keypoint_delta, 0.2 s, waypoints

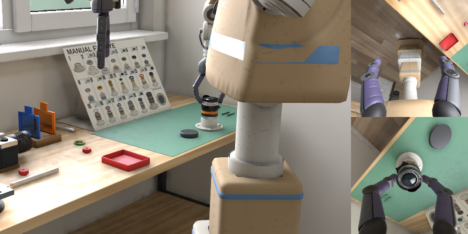R 133 444 1861, 0 100 0, -99 0 -15, 51, tips 0 -34 146, 0 33 146. L -149 194 1186, 0 100 0, -5 0 100, 126, tips 0 75 146, 0 -74 147. Base. Camera 546, 1 26 96, 100 -3 0

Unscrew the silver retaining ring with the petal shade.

R500500500474499525525499478t500510498i500487497 L500500500500500500500500500 B500500500
